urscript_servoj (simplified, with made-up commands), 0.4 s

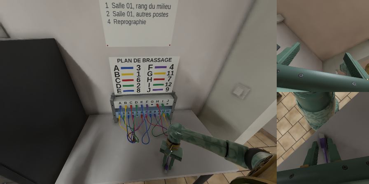R joints 3 53 -27 111 105 -104 -67, 257 -277 845, -29 35 -89, 77 63 0, 24. L joints -19 14 24 133 -143 -80 -82, 219 349 1302, 0 -14 99, -90 -44 -6, 110. Torso joints 408. Base. Head -25 32. Camera 124 -38 1467, 77 -36 -53, -42 -91 0
right: servoj([0.0502, 0.9310, -0.4640, 1.9356, 1.8282, -1.8111, -1.1681])
right: rq_move(200)
left: servoj([-0.3401, 0.2369, 0.4276, 2.3247, -2.4921, -1.3885, -1.4259])
left: rq_move(0)
set_torso([0.408])
set_base([0.000, 0.000, 0.0000])
set_head([-0.4367, 0.5576])

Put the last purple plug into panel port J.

right: servoj([0.0332, 0.9052, -0.4444, 1.9209, 1.8112, -1.8255, -1.1779])
left: servoj([-0.3397, 0.2373, 0.4286, 2.3269, -2.4922, -1.3855, -1.4272])
